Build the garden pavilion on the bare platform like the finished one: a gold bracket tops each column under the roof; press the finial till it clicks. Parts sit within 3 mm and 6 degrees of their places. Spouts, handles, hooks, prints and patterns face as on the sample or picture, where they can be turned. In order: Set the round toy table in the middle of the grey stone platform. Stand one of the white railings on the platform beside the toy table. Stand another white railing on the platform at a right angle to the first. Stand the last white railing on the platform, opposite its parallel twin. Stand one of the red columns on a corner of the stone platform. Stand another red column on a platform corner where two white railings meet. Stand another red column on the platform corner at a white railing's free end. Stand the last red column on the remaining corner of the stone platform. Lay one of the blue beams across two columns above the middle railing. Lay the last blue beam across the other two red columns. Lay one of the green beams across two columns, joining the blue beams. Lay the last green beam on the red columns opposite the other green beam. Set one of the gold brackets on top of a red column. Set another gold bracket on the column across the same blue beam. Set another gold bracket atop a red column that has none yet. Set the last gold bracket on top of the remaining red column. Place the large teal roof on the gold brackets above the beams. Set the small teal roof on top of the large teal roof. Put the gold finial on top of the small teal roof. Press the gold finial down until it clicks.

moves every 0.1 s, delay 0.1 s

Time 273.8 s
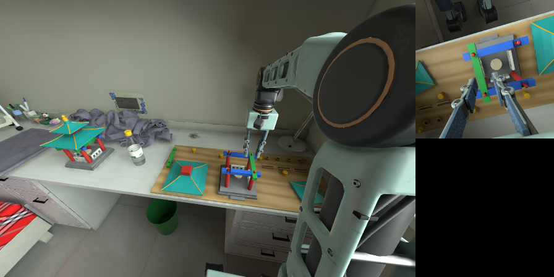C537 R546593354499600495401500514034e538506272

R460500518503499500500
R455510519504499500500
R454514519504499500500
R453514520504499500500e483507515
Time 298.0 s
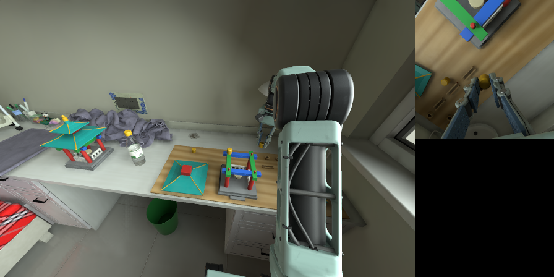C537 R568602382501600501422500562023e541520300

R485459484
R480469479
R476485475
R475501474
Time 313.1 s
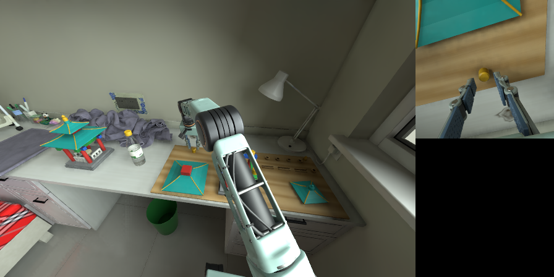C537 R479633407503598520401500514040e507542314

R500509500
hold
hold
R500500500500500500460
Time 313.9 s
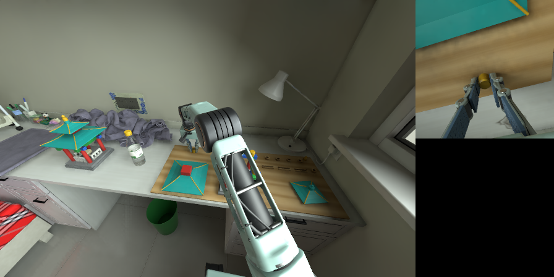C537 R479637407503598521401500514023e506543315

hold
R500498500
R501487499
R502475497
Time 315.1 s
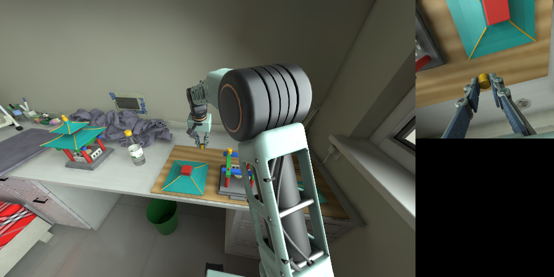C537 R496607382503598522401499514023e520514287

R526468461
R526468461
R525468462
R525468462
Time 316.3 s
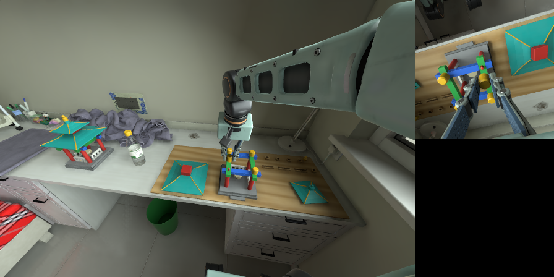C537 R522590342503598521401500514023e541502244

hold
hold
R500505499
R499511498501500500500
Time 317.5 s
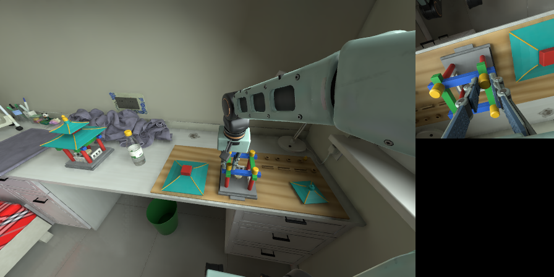C537 R522602342503598521401500514023e540502248

R500510499
hold
hold
R500503499
R500501499499500500517
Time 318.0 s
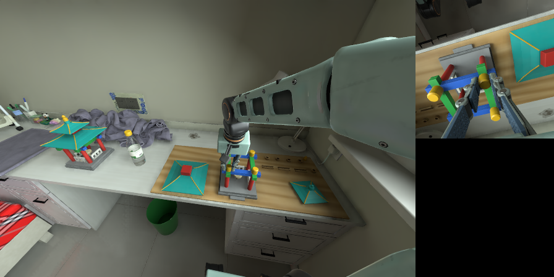C537 R522603342503597522401499514023e540502248

R500500499
hold
hold
R499498500
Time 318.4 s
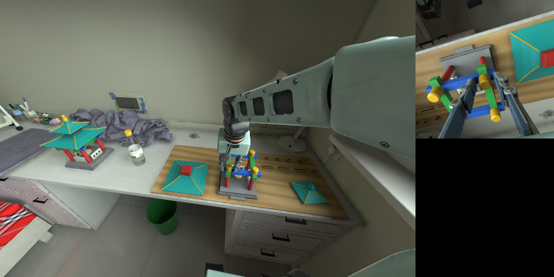C537 R522603342503598521401500514040e540502248

R499488500
R496477501
R488472505499500500500
R479475509497500500526
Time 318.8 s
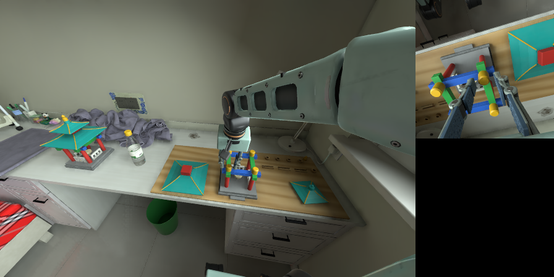C537 R521598342503598521401500514040e540502246

R471486513495500500500
R466499514495500501500
R463514515495500501500
R464524515496499501500
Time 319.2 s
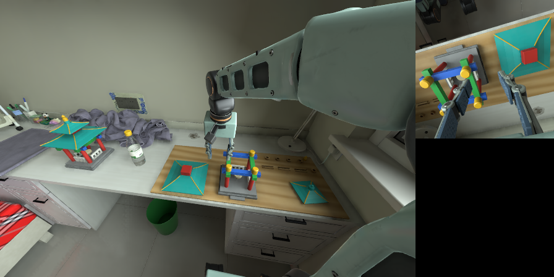C537 R510591346502599515401500514065e536503255

R463529516496499501500
R462529515496500501500
R461530515495500501500
R462529515495500501500e474517534
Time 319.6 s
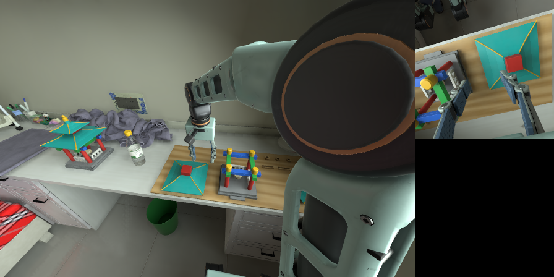C537 R493603353502600508401501514066e526507271

R466527514496500502500
R470525513497499501500
R479521509498500501500
R487516505499500501500
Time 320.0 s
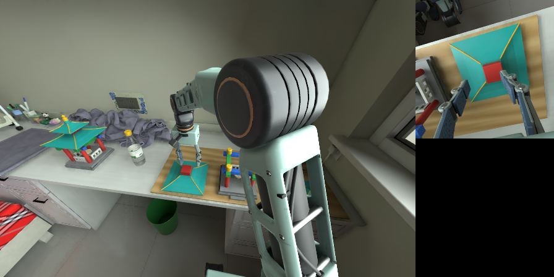C537 R477616360501600500401501513066e514516288

R494509502
hold
hold
hold
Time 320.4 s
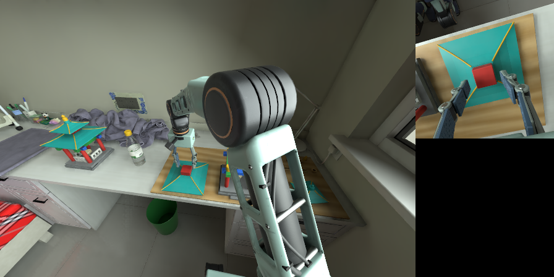C537 R475619361500600500401500513066e513517289

R500509500
R500519499
R500521499
R500516500
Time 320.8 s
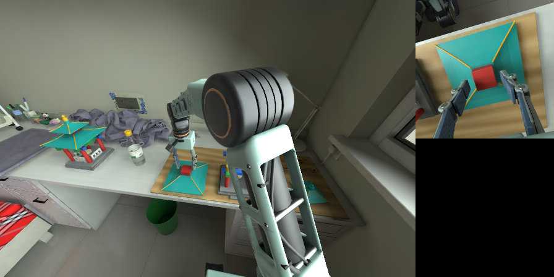C537 R475623361500600500401500513066e513518290

R500509500
hold
hold
R500499500500500500460
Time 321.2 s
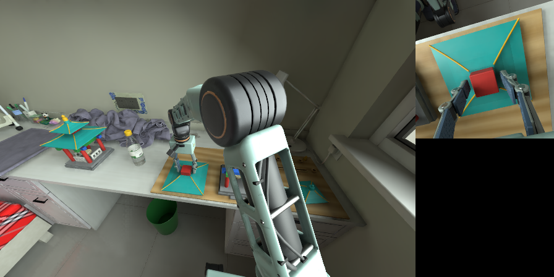C537 R475628360500600500401500513066e512519292

R500500500500500500460
R500500500500500500460
R500500500500500500460
R500500500500500500460
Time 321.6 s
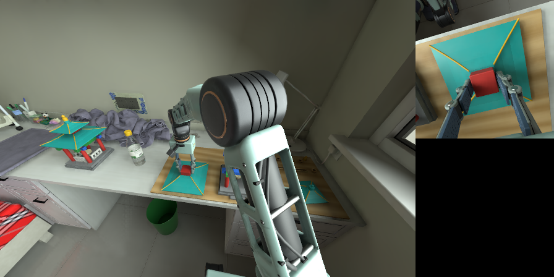C537 R474628360500600500401500513046e512519292

R500500500500500500490
R500498500500500500490
R501488500500500500490
R502475500
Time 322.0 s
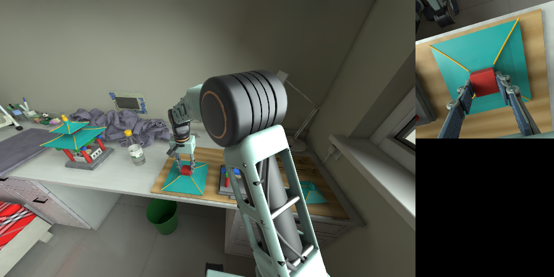C537 R475626360500600500401500513046e513518291

R507461500
R512451499
R515447498
R515447499
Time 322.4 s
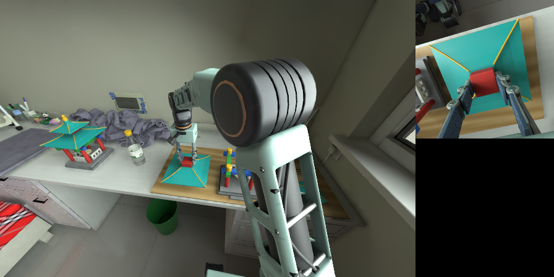C537 R478610360500600500401500513046e516515287

R516449499
R517453498
R524463497
R532472496
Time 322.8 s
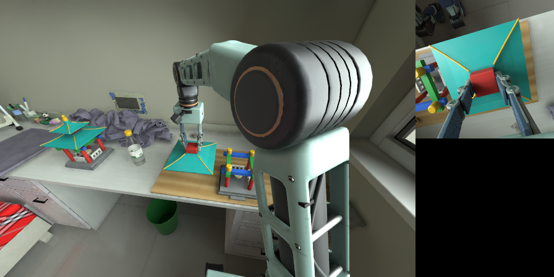C537 R487587359500600500401500513046e523510279

R542480495
R549484495
R552486495
R552486494500501500500
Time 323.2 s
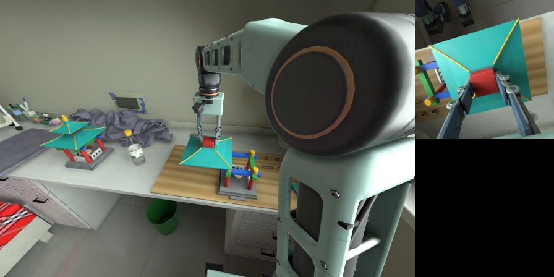C537 R507580357500600500401500513046e530506272

R551487494
R549489494
R544498495
R538508495
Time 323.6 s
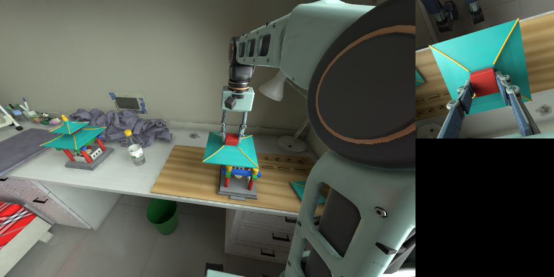C537 R526576355499600500401499514046e534505268

R527515497
R516515498
R507509499
hold
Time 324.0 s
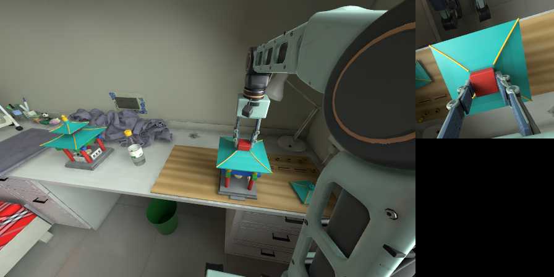C537 R537582353500600500401500514046e537504266

hold
hold
R499506500499500499500
R499512500
R499513501
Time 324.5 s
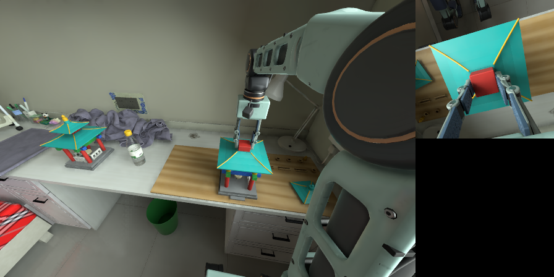C537 R537584354500600500401500514046e536505267

R500510500
R500509499
R500508500
hold
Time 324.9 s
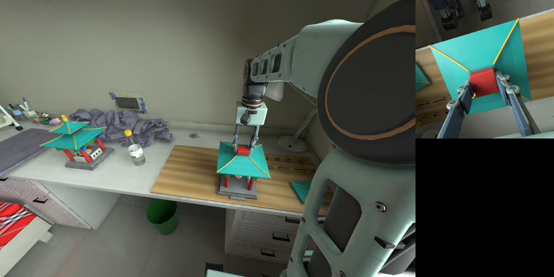C537 R537589354501600500401501514046e536505268

hold
R500501500
R500500500500501499520
hold
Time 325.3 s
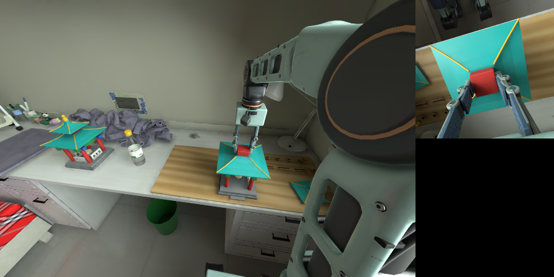C537 R537589354501600500401501514046e536505268

hold
hold
R500498500
R500487500
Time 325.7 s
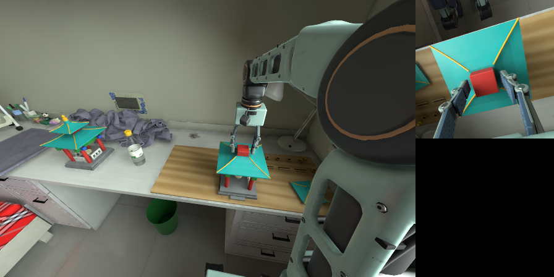C537 R537589354501600500401501515066e536505268

R501474500
R505465499500499500500
R512463497
R524471495500498501500
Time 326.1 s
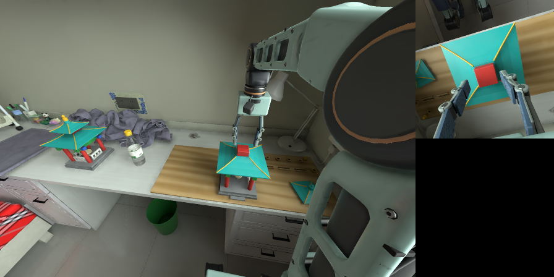C537 R538577353501600500401501514066e537504266

R535484493500497501476
R540503493499497500500
R541518492499497500500
R542527492500497500500
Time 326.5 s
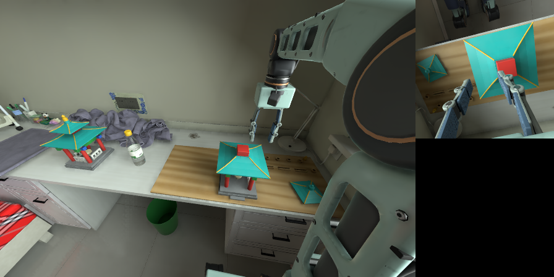C537 R553574350501600499401501510050e539504264

R543530491500497500500
R543530491500497500500
R544531491500497500500
R544531491501497499500
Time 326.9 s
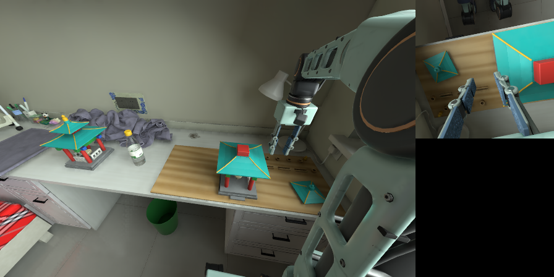C537 R572587347500600499400500505042e542504265

R544531491501497499500
R543530491500497500500
R544531491500497500500e509506520
R544531492500496499500
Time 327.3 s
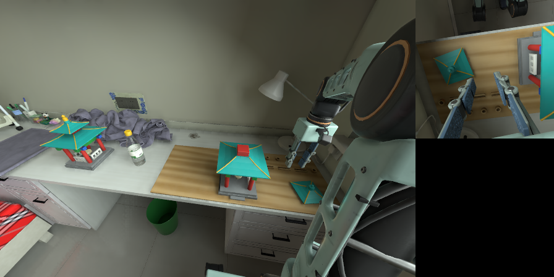C537 R591600343499600500400499501042e546506271

R542530492501496499500
R541529491501497500500
R537527492500498500500
R527524495500498499500
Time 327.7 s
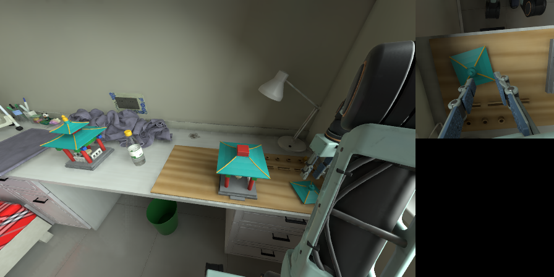C537 R609613339499600500400499495042e552510280

R516518497
R507510498
R502503500
hold
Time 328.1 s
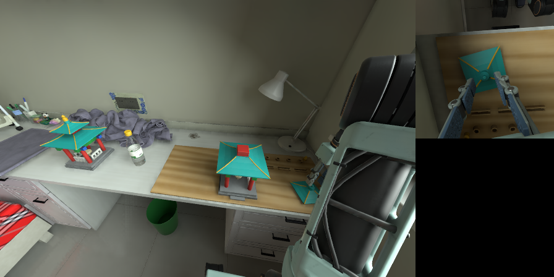C537 R616620338500600500400500494042e557513285

hold
hold
hold
R500511500
R501522500
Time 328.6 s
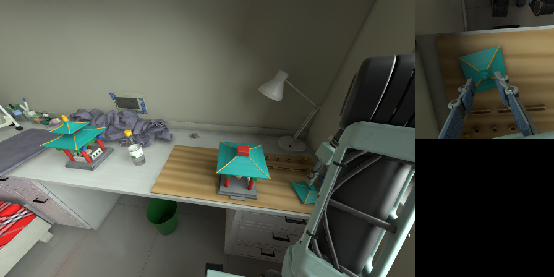C537 R616620338500600500400500494042e557513285

R501524500
R500518499
R499510500
hold
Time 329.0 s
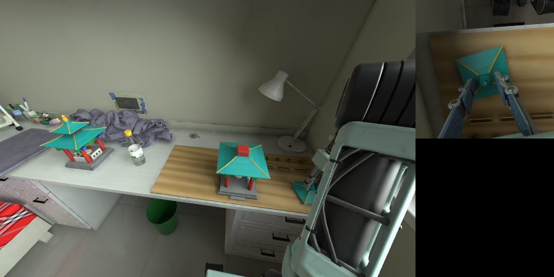C537 R616629338500600500400500494042e559515289

R500500500
R500499500500500500460
R500500500500500500460
R500500500500500500460
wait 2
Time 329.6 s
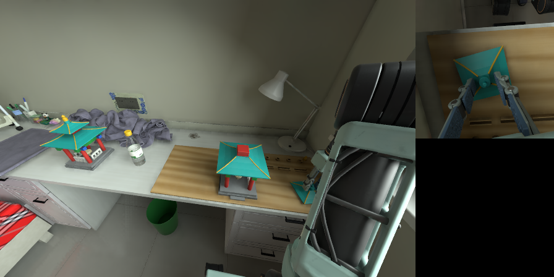C537 R616630338500600500400500494041e559515289

hold
R500500500500500500466
hold
R500498500
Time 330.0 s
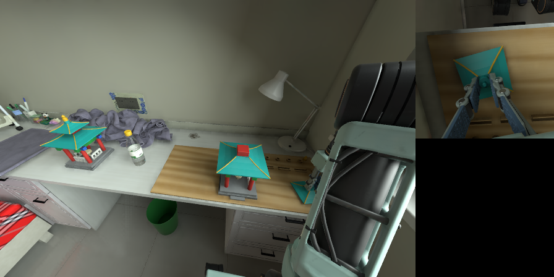C537 R616629338500600500400500494021e559515289

R499488500
R497476501
R488466503
R478462505500501500500
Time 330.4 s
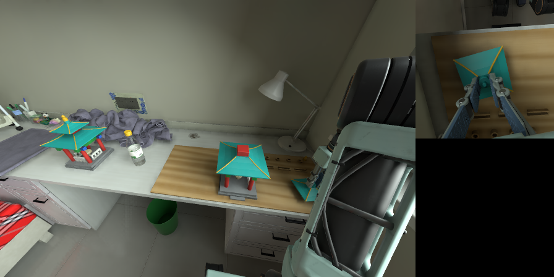C537 R613620339500600500400500494021e556512285

R470460506500502500500
R466458506500503500500
R465458507500503501500
R464458507499503501500
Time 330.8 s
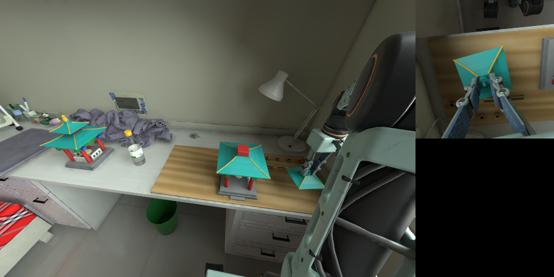C537 R600603341501600501400501498021e548507274

R465459508499503501500
R465461508500503500500
R463464508500503500500
R460469508500502501500
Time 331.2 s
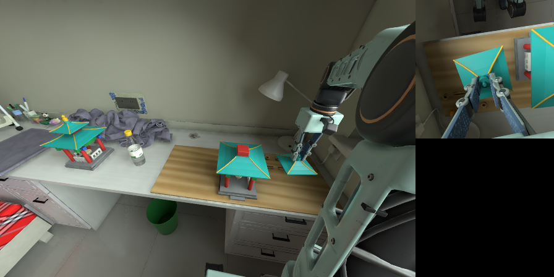C537 R584585344501600500400501503021e544505267

R458473508500503501500
R455473509500503500500
R453473509500503500500
R453474510500504501500
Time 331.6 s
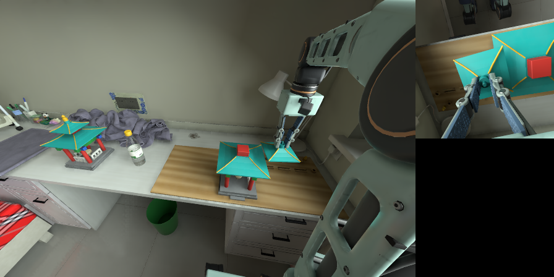C537 R564573348501600500400501507021e541504263

R454476509500504501500
R456481509500503501500
R460494508500503500500
R463507508500503500500
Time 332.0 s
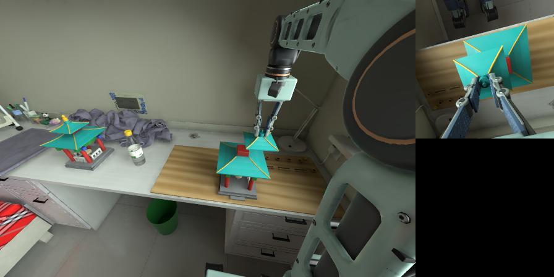C537 R547566351500600501401500512021e539504264

R473516505
R484517503500501501500
R494510501
R498503501
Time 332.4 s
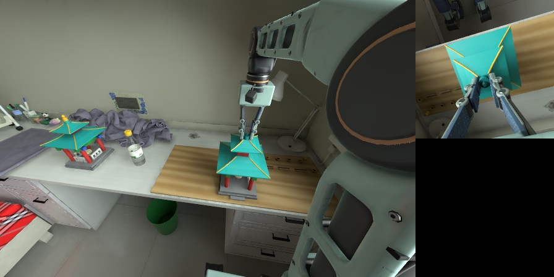C537 R537572353500600500401500514021e537504266

hold
hold
R499500502497500498500
R498501504495501497500
R497505505495501497500
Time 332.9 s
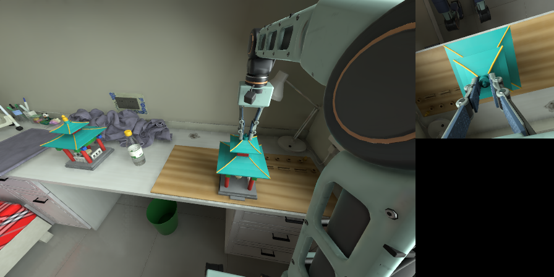C537 R537572354501600499401501514021e536505267

R498507503497500498500
R499506501
R500505500
R501502499500500500500
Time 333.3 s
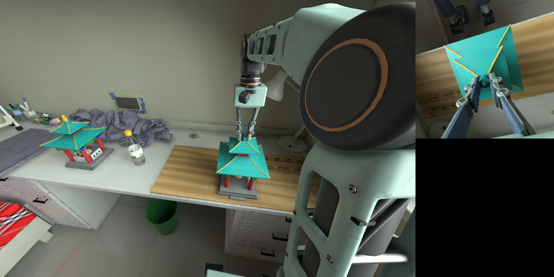C537 R536575355504600494401505515021e535506272

R501501498
R502500498
R502500498
R501501498501500501500
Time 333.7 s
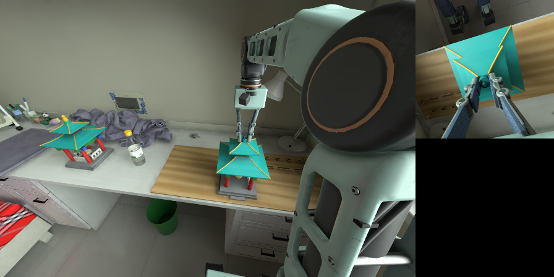C537 R536575355504600494401505515021e535506272

R501502498503500502500
R501503499504500502500
R501503499503500502500
R500503500
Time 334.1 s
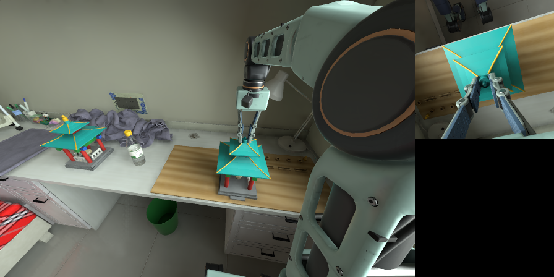C537 R537577354501600498401502515021e536505268

R500504500501500501500
R500503500
hold
hold
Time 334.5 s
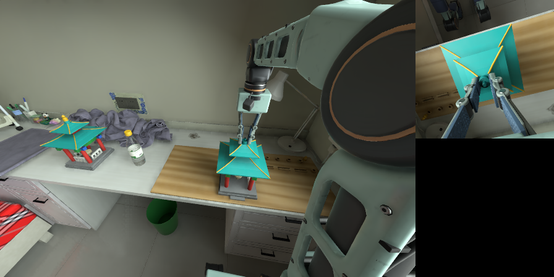C537 R537577354500600499401500515021e537505267

R500501499
R500500498500500500521
hold
hold
hold
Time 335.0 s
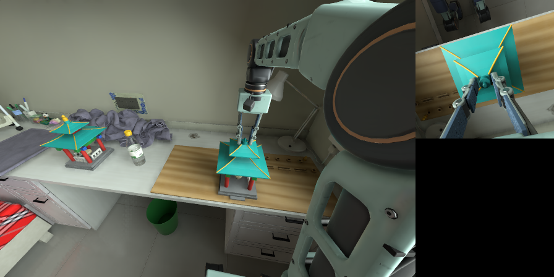C537 R537577353500600499401500515042e537504266

hold
hold
R500498500
R500487500
R502474501
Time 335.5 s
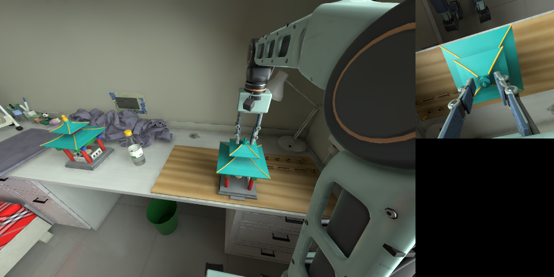C537 R537577353500600499401500515042e537504266

R508466503500502499500
R517466506500505498500
R528477510501508497500
R538489514502511496493
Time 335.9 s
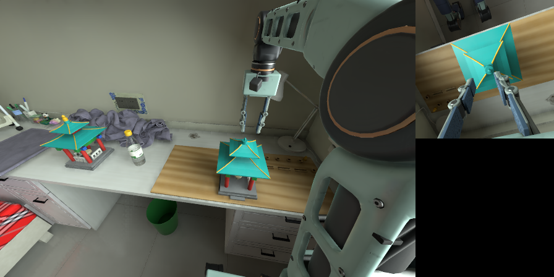C537 R542563355502600500402502520042e537505268

R546501516502513496500
R550508517503514495500
R552510518504515495500
R553509518504515495500
